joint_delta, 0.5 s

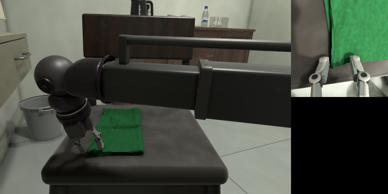R joints -50 130 130 -18 -98 71, 552 512 488, 15 -30 -94, -39 -90 22, 30. Torso joints 172. Camera 135 590 755, 84 -44 -32, -46 -89 3

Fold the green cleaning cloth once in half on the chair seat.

R494482482500630525500
